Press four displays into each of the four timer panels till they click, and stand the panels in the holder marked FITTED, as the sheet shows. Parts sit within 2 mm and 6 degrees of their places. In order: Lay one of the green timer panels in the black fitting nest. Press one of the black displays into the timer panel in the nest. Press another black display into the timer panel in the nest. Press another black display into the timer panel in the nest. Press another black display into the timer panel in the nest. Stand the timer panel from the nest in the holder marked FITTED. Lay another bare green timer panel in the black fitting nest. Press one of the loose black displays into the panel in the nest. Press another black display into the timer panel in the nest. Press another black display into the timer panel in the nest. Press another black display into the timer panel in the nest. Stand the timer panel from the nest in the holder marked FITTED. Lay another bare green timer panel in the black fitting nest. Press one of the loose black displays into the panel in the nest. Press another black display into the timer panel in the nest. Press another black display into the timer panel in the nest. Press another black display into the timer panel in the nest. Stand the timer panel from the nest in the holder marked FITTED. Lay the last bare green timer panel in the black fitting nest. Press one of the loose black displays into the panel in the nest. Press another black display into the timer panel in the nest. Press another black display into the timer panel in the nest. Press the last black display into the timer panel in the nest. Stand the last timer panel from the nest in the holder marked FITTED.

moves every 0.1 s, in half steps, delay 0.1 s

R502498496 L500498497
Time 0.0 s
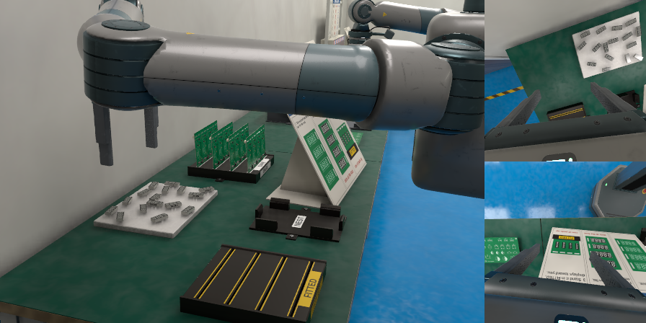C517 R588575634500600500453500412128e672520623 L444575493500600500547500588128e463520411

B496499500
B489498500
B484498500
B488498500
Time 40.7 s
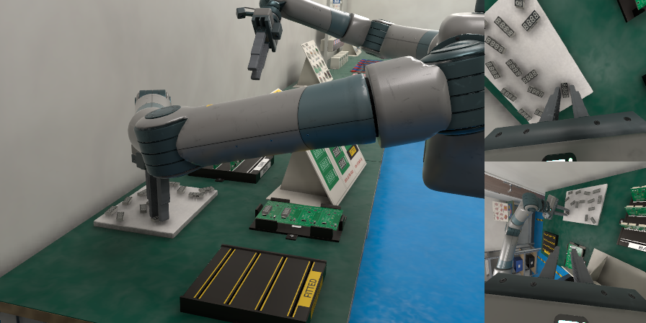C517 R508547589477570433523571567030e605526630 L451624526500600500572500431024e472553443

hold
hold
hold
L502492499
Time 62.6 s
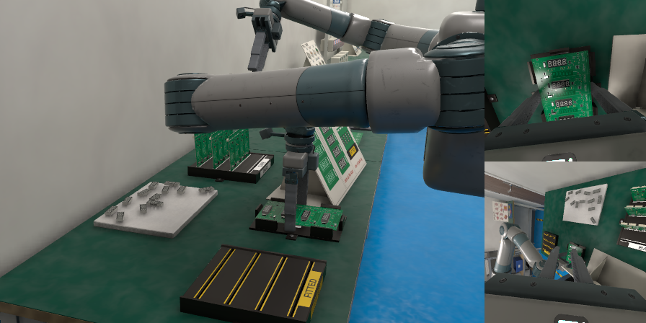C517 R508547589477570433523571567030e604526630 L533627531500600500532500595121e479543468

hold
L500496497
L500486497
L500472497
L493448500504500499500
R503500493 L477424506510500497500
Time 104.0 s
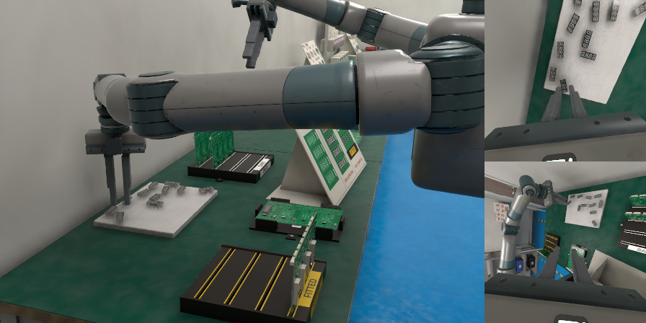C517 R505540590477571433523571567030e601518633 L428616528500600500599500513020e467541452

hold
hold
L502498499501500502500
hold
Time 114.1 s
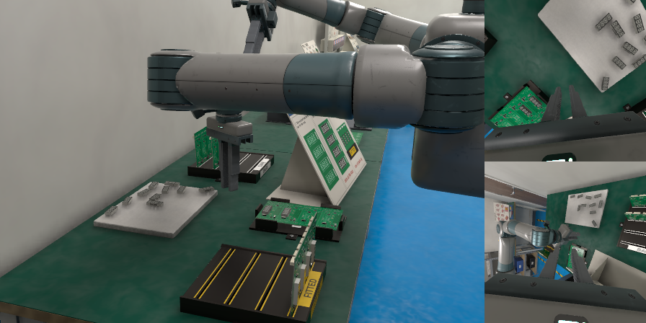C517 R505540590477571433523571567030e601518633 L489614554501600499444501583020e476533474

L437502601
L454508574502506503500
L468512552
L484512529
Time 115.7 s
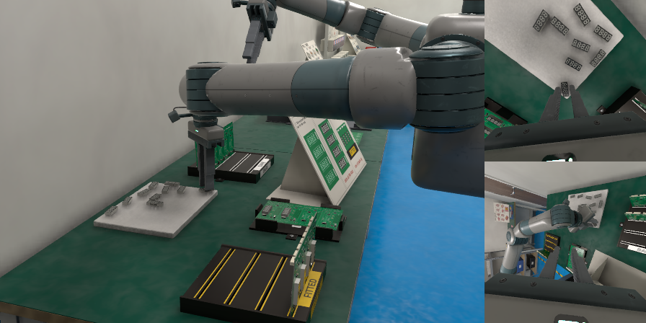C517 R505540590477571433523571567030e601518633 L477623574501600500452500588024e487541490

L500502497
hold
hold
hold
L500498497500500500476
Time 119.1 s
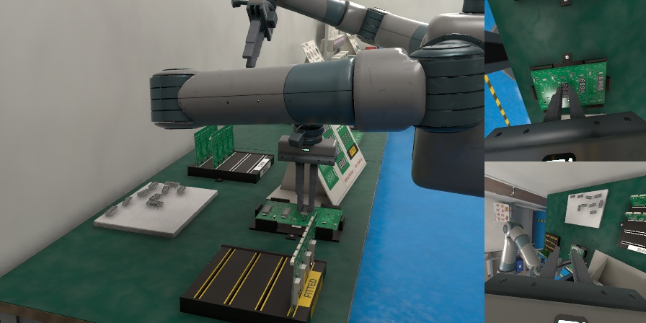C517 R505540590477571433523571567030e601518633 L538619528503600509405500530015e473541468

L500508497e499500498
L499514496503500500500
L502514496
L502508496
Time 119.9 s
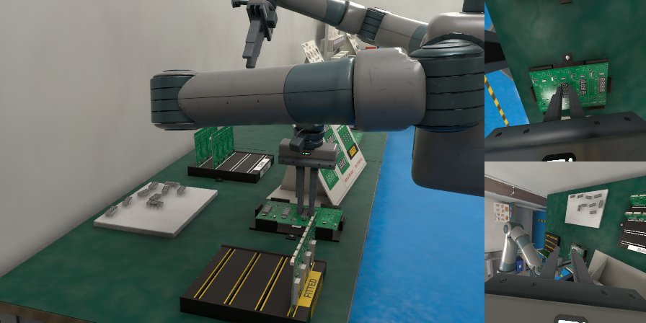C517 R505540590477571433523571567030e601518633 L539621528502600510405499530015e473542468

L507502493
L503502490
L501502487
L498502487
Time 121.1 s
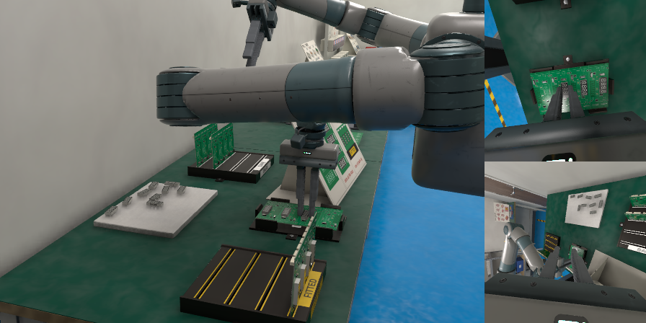C517 R505540590477571433523571567030e601518633 L539622527500600502405499531015e475541472

hold
hold
hold
L502506496
L502510496500502500500
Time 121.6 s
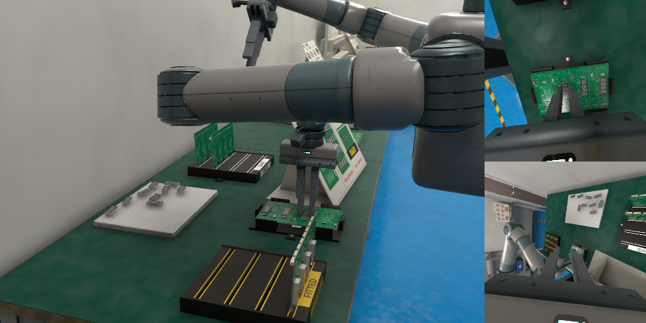C517 R505540590477571433523571567030e601518633 L539622527500600501405500531015e475541472

L502512496
L502514496
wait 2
L502508496
L502502496
hold
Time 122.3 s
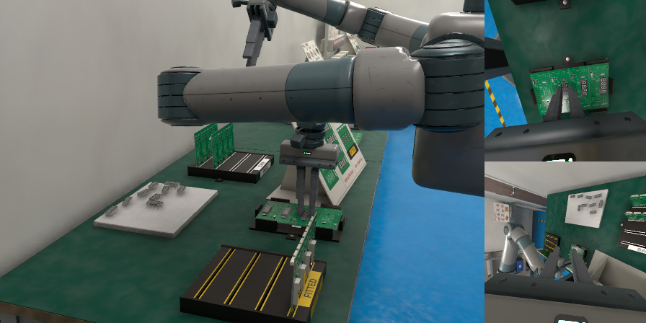C517 R505540590477571433523571567030e601518633 L539623527500600501405500531015e475541472

hold
hold
L502500496500500500510
L502500496500500500505
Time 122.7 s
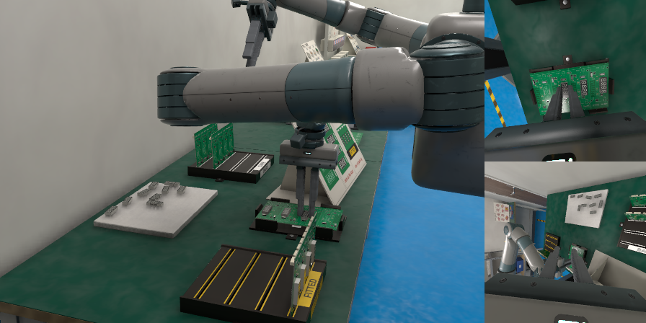C517 R505540590477571433523571567030e601518633 L539623527500600501405500531021e475541472

hold
L502490499
L499478498500498500500
L480464499500478500500
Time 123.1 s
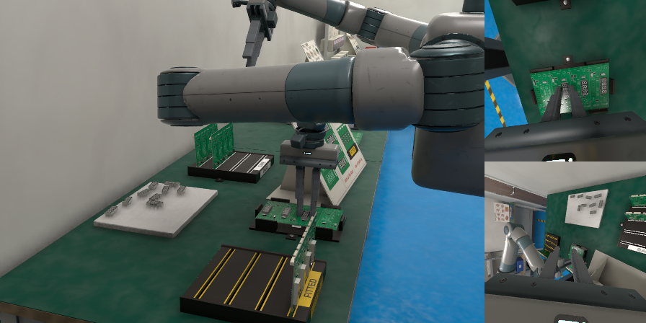C517 R505540590477571433523571567030e601518633 L539622527500600501405500531020e475541472

L456456500499454498500
L416460503498424497500
L383470504496402498500e468480430
L360482506498388497500
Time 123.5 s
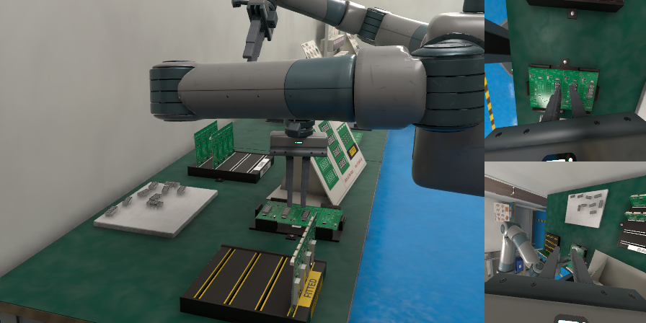C517 R505540590477571433523571567030e601518633 L527615528501600500400501496020e472537465

L354490508498384497500
L351494507498384497500
L351496507499384496500
L349496508499384496500
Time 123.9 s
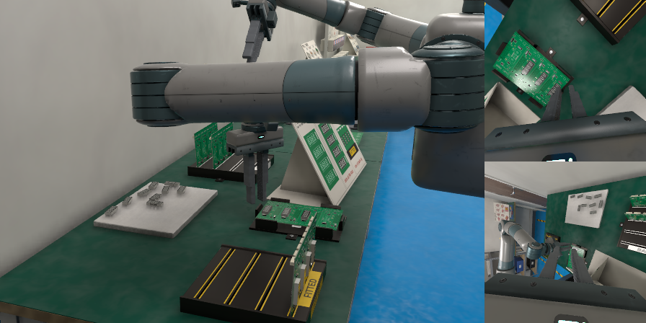C517 R505540590477571433523571567030e601518633 L500614530505600500431503428020e467537452

L350494510502382496500
L350496510502382496500
L349496511502382496500e494498475
L348496510503384498500e497500485
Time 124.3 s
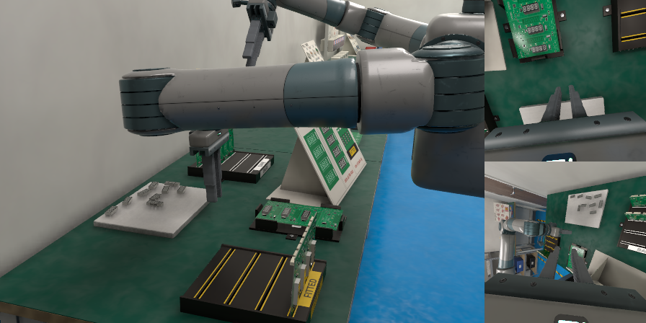C517 R505540590477571433523571567030e601518633 L474614532507600504492505400020e466538445

L348494510503384498500e499500491
L348494510504384499500
L348496510504382499500
L346496511506382501500
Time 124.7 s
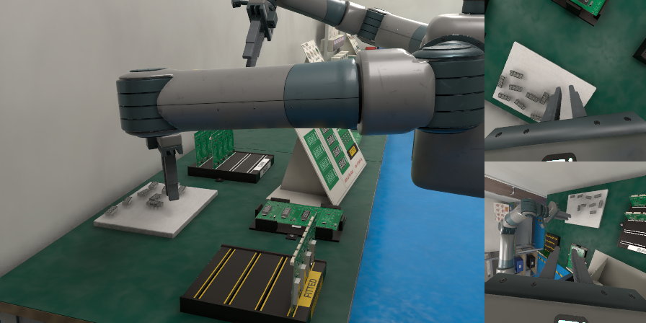C517 R505540590477571433523571567030e601518633 L452613534504599509549506413020e465538444

L349498511506384501500
L362500509505396504500
L384504509505412504500
L415510504503434505500
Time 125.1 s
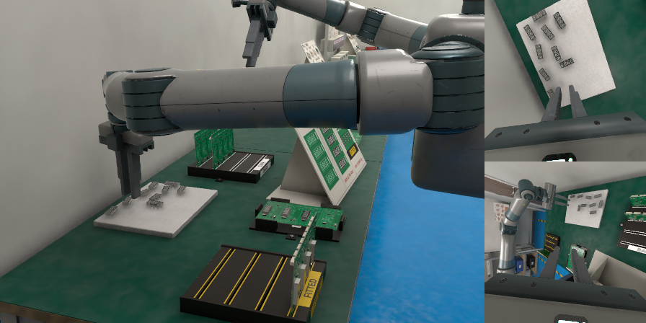C517 R505540590477571433523571567030e601518633 L428613536498599512590507457020e467538450

L442512504502452503500
L467512501501470504500
L484510502500482503500
hold
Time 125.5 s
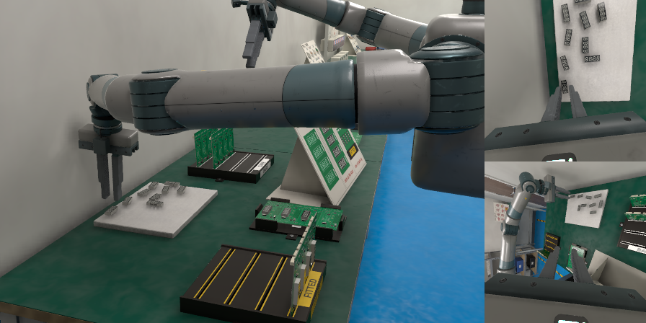C517 R505540590477571433523571567030e601518633 L420616536494599512597508479020e468540455

hold
hold
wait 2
L502520499503500500504
L502538499
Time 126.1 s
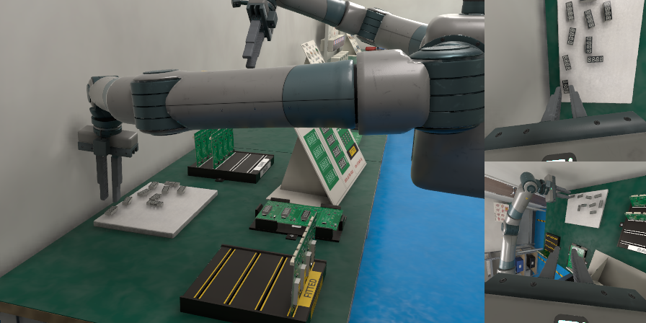C517 R505540590477571433523571567030e601518633 L420616536493599512598509480020e468540455

L500544497
L500534497
L502520499500500500500
L502510499
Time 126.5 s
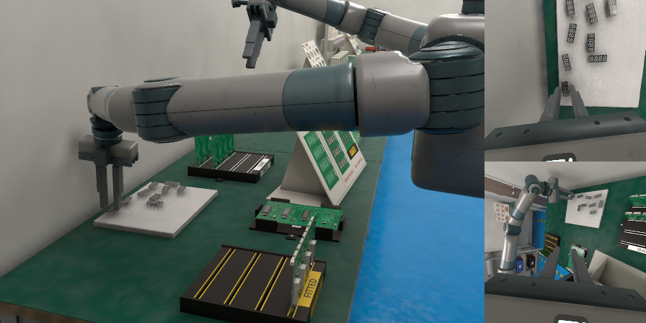C517 R505540590477571433523571567030e601518633 L420623537494599513598509480024e469544456

hold
L502500496
hold
hold
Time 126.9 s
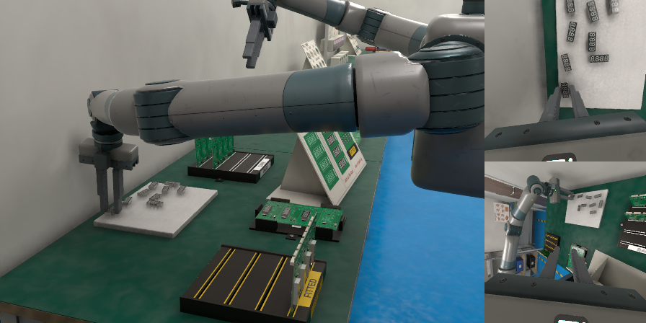C517 R505540590477571433523571567030e601518633 L420624537494599512598509480024e469544456

hold
hold
L502498499500500500476
hold
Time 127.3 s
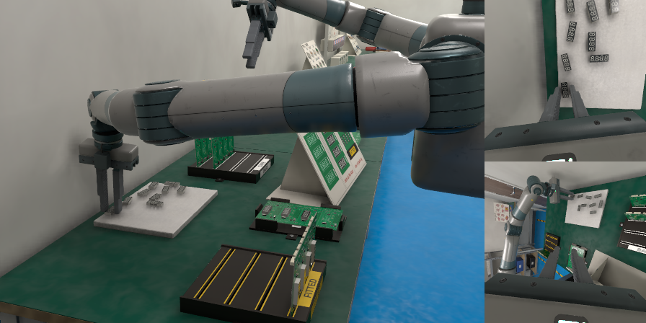C517 R505540590477571433523571567030e601518633 L420624537494599512598509480015e469544456

hold
L502498496
L502492496
L503480493
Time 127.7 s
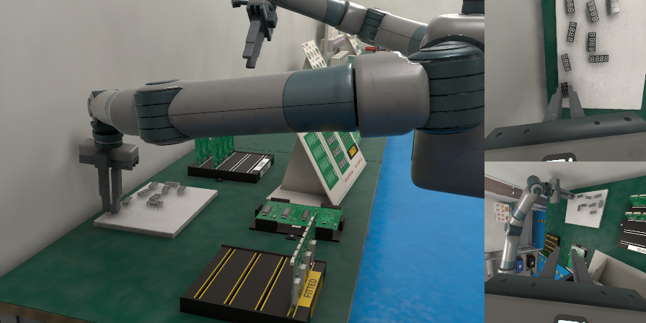C517 R505540590477571433523571567030e601518633 L420624537494599512598509480015e469544456

L514462492500512500500
L533444491500534500500
L569440490499562498500
L613450486496586498500
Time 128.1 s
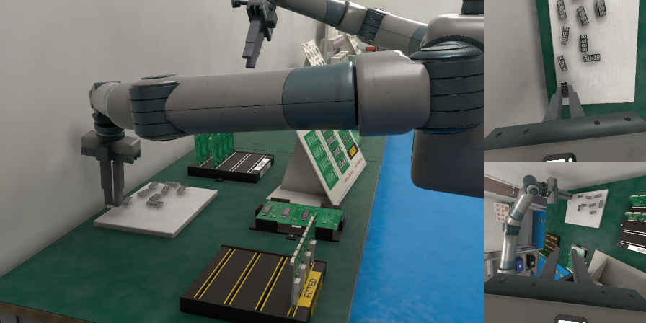C517 R505540590477571433523571567030e601518633 L425617536495599513593509465015e467540451

L649468485496604498500
L668482482494614499500
L674494480494618499500
L676498479494618499500
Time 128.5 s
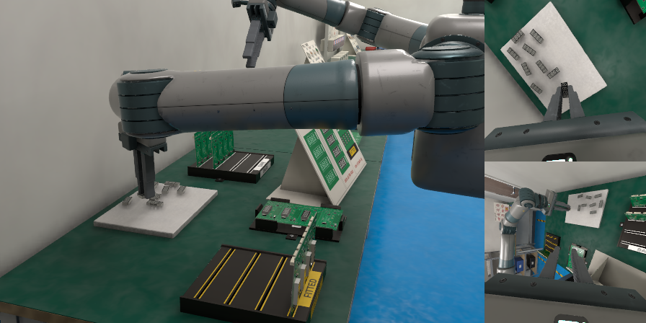C517 R505540590477571433523571567030e601518633 L450613534502599511556508417015e465538443

L676500479494618499500e500496500
L676498479494618499500
L674498480494618499500
L674498480496618501500
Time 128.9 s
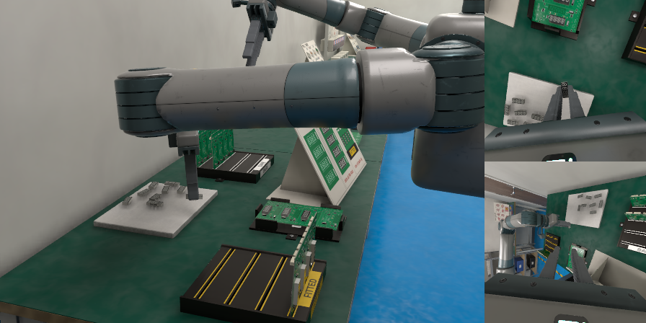C517 R505540590477571433523571567030e601518633 L478612531506600505492505400015e465537443

L674498480497618502500
L671498479497618502500
L671498479498618504500
L671498482500618503500e524498583
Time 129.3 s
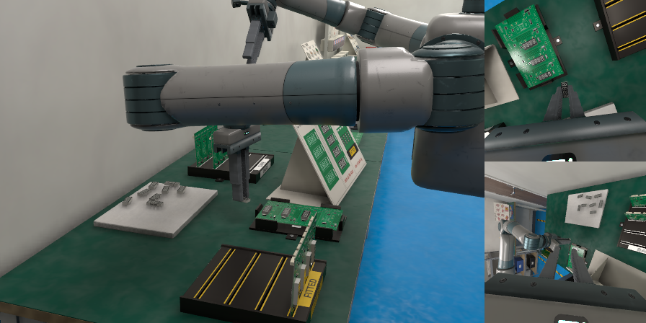C517 R505540590477571433523571567030e601518633 L510612528504600499425502433015e467537452

L671500482500618503500e534496596
L670500480500618503500e539494604
L659506483501610502500
L641516484501598502500
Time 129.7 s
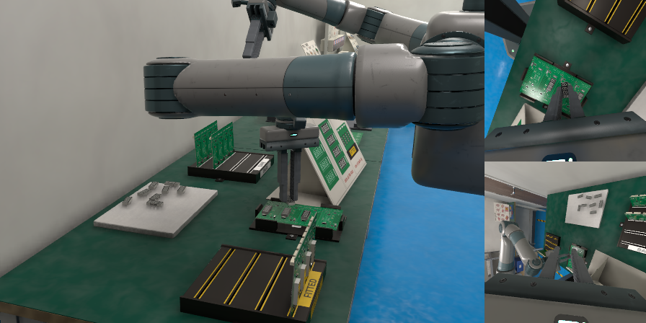C517 R505540590477571433523571567030e601518633 L534613525501600497401500486015e473536469

L607524488500578500500
L572530491502558499500
L541530493502538499500
L519522496502524499500
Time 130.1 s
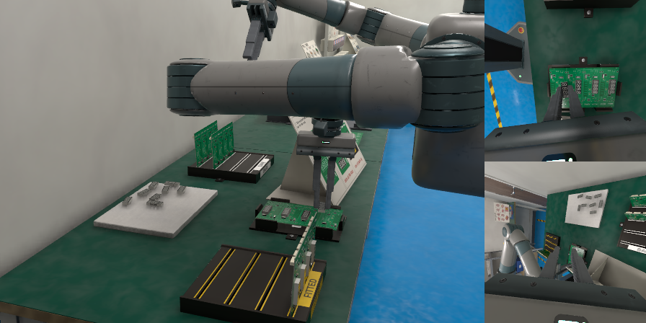C517 R505540590477571433523571567030e601518633 L549618524499600498404500526015e479539480

L508514497
hold
hold
hold
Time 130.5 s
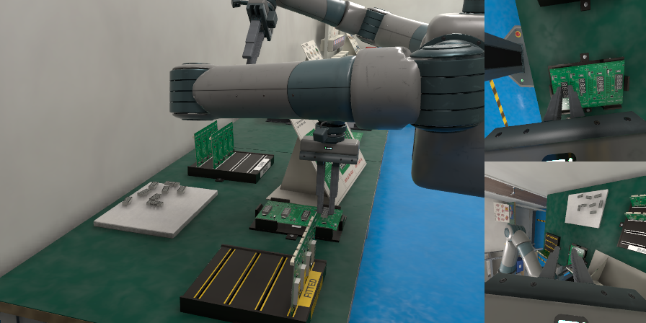C517 R505540590477571433523571567030e601518633 L550619524500600498404500530015e480540480

hold
L502506496501502502500
L501514494
L502514496
L502508496
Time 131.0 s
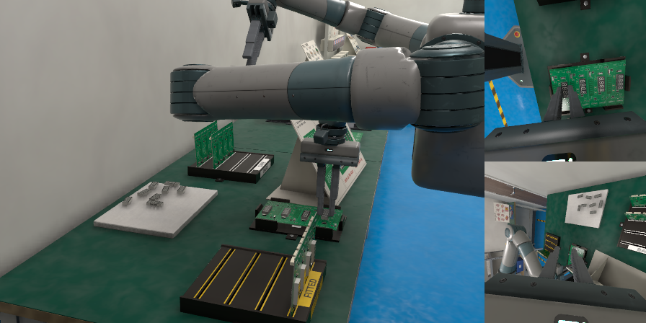C517 R505540590477571433523571567030e601518633 L550621524499600498405500530015e480542480

L505502497
L507502495
L508502494
L510502493
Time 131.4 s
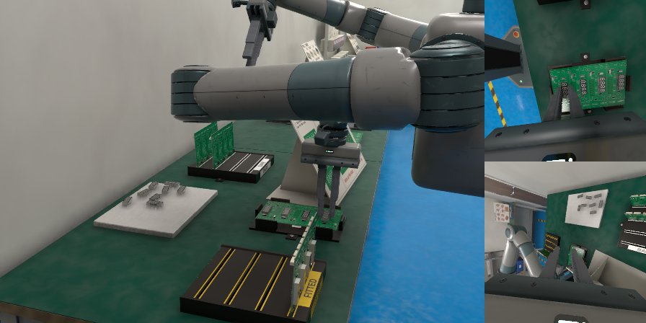C517 R505540590477571433523571567030e601518633 L550621524499600498405499531015e480542481

L504502492
L502502489
L499502488
L498502487
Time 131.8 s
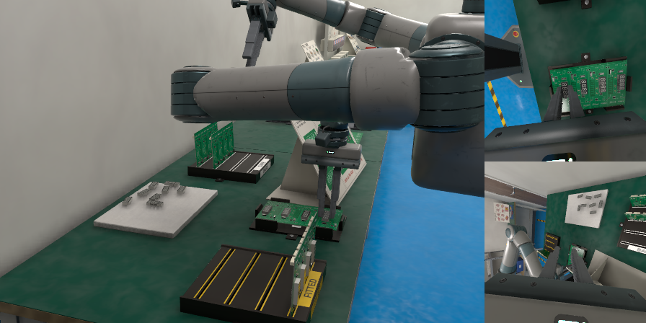C517 R505540590477571433523571567030e601518633 L550621523498600499405499531015e480542480

L497504490494500499500
L499506491491500501500
L500508493485500503500
L501510494482500505500
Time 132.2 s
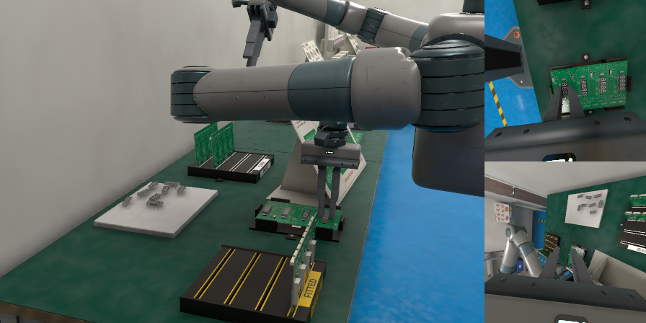C517 R505540590477571433523571567030e601518633 L550622524498600495405499531015e481542481

L501506494
hold
hold
hold
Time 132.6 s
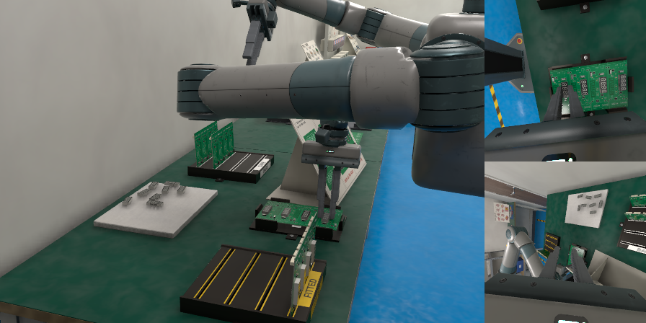C517 R505540590477571433523571567030e601518633 L550622524496600491405500531015e483541484

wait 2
L501506494497502500500
L501510494
L501512494
L501512494
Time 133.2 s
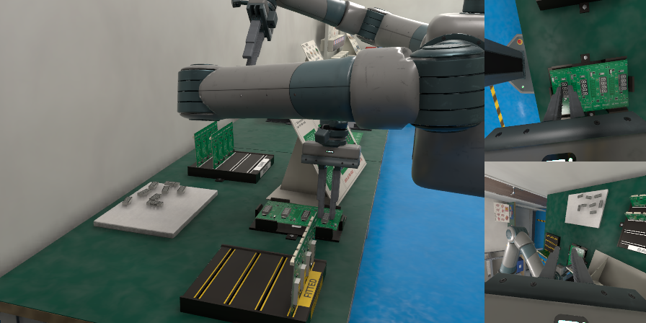C517 R505540590477571433523571567030e601518633 L550623524496599490405500532015e483542485

L501512494
L501510494500500500500
L501506494
L503500493
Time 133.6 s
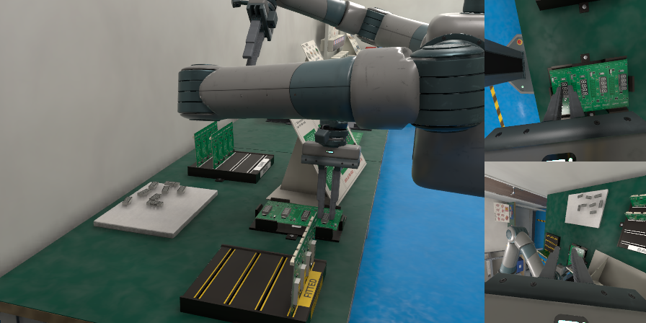C517 R505540590477571433523571567030e601518633 L550623524496599490405500532015e483542485

hold
hold
hold
L503500493500500500510
L503500493500500500505
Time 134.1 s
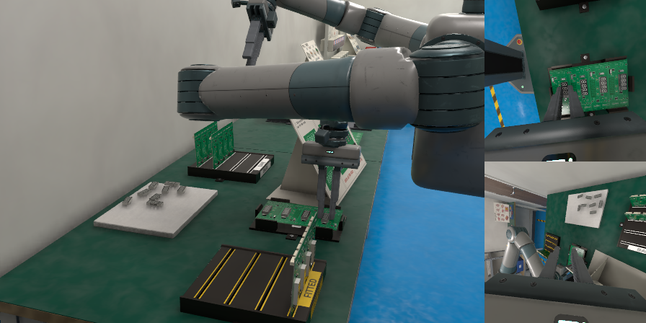C517 R505540590477571433523571567030e601518633 L550623523496599490405500532024e483542485

hold
L499498498
L499496498
L500488500
L500480500500504500500
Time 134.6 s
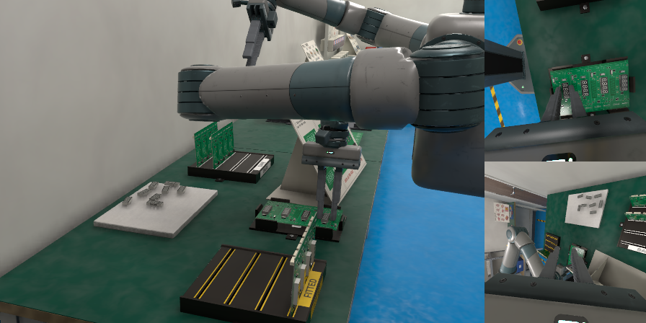C517 R505540590477571433523571567030e601518633 L550623523496599490405500532020e483541484

L495476503502522499500
L486476505502548499500
L475480510503576498500
L463482514505598497500e482464478
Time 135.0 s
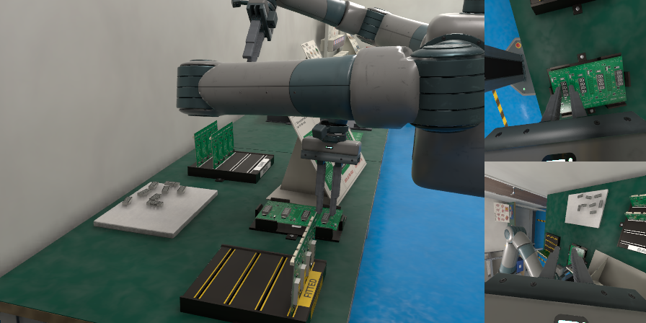C517 R505540590477571433523571567030e601518633 L548619524495600492415500552020e482538484

L458486517505610494500e479466471
L456488517505616494500e473466462
L454490518504618492500
L456492517504616492500
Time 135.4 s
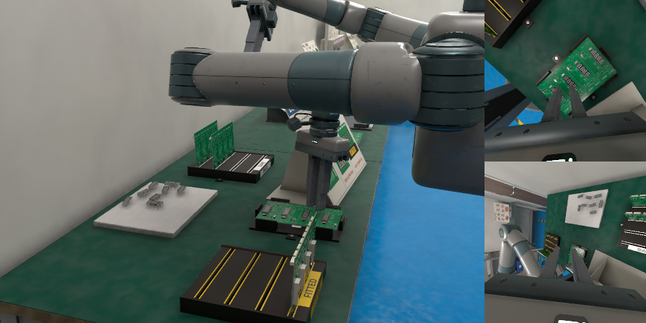C517 R505540590477571433523571567030e601518633 L542617527495600497456500590020e478532479

L460492516503606493500
L465494513501592494500
L474496508499570496500
L482496505499550496500
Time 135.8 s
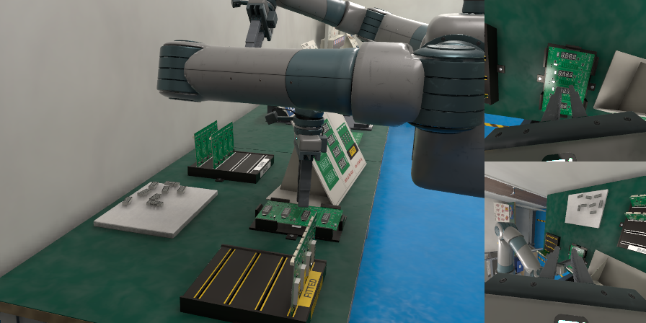C517 R505540590477571433523571567030e601518633 L535616530498600500513500599020e475530474

L490498503499530498500
L494498502500518500500
hold
hold
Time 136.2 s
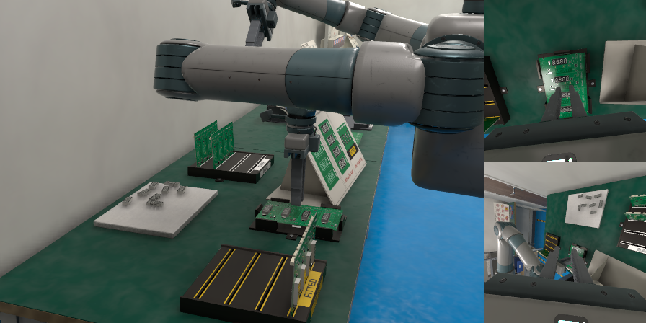C517 R505540590477571433523571567030e601518633 L533616531500600500531500595020e475529473

L500498497
hold
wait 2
L500502497500500500540
L500506497500500500540
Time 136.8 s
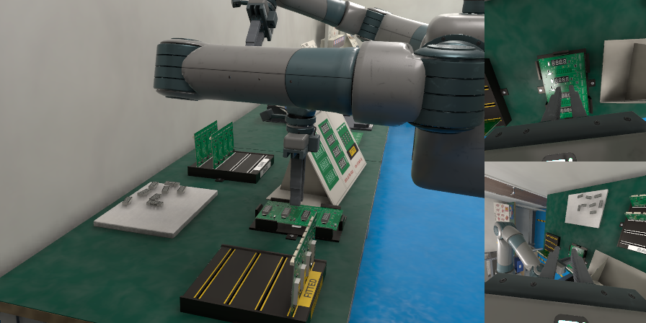C517 R505540590477571433523571567030e601518633 L533616531499600500532500595021e475529473

L500512497502500499540
L500514497502500499540
L500514497500500500540
L500514497500500500537
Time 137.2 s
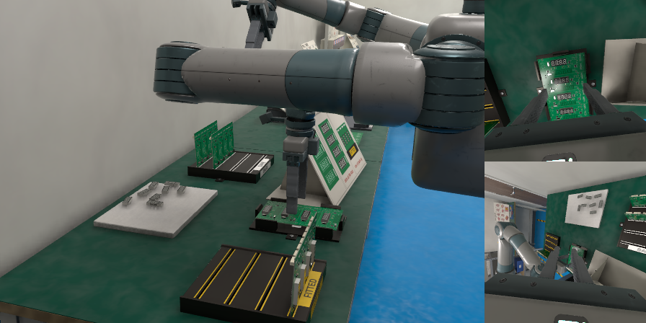C517 R505540590477571433523571567030e601518633 L533618531500600500532500595101e475531472

L502520499
L500530497
L500534497
L502534496
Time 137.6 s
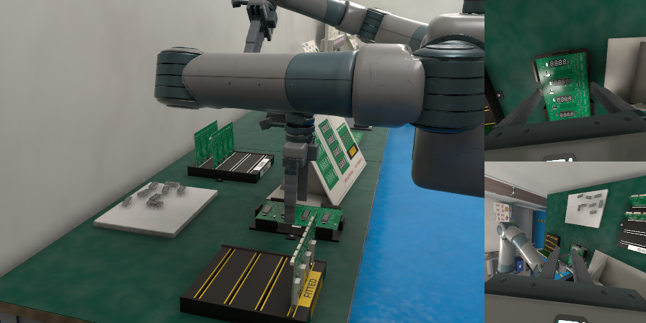C517 R505540590477571433523571567030e601518633 L533623531500600500532500595128e475534473

L503528498
L502520499
hold
hold
